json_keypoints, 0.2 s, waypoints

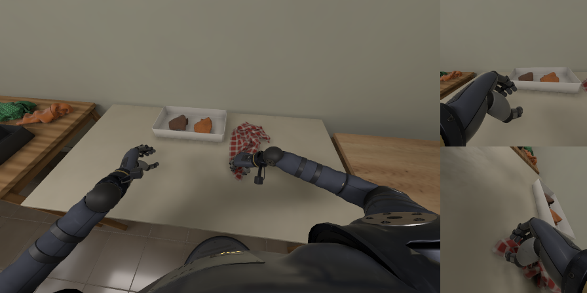R 439 -175 835, 5 1 -100, 61 79 3, 29, tips 15 25 124, 21 69 125, 4 69 125, -13 70 121, -28 72 110. L 495 176 982, 44 -46 -77, -90 -23 -37, 39, tips 15 -20 124, 21 -74 125, 4 -74 125, -12 -75 122, -28 -76 110. Base. Head -12 52. Camera 124 -15 1470, 60 -13 -79, -21 -98 0
{"right": {"points": [433.0, -175.8, 954.6, 423.5, -194.7, 833.9, 453.8, -155.7, 835.5], "thumb": [15.0, 24.7, 124.1], "index": [20.8, 68.8, 125.2], "middle": [4.1, 69.4, 125.1], "ring": [-12.7, 69.8, 121.2], "little": [-28.0, 71.6, 109.6]}, "left": {"points": [442.1, 230.4, 1075.2, 468.3, 168.7, 971.4, 521.5, 182.5, 993.5], "thumb": [14.6, -19.9, 124.0], "index": [21.1, -74.1, 125.2], "middle": [4.3, -74.2, 125.3], "ring": [-12.4, -74.5, 122.0], "little": [-28.0, -76.1, 109.5]}, "base": [0.0, 0.0, 0.000], "head": [-0.209, 0.908]}

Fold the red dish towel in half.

{"right": {"points": [432.9, -176.9, 950.4, 423.4, -195.6, 829.7, 453.7, -156.7, 831.4], "thumb": [15.2, 24.9, 123.9], "index": [20.9, 68.8, 125.2], "middle": [4.2, 69.7, 125.1], "ring": [-12.7, 69.7, 121.3], "little": [-28.0, 71.4, 109.6]}, "left": {"points": [442.1, 230.4, 1075.2, 468.4, 168.7, 971.4, 521.4, 182.4, 993.4], "thumb": [14.7, -19.9, 124.1], "index": [21.1, -73.7, 125.2], "middle": [4.3, -73.8, 125.2], "ring": [-12.3, -73.8, 121.9], "little": [-28.0, -75.7, 109.5]}, "base": [0.2, 0.0, 0.000], "head": [-0.206, 0.910]}
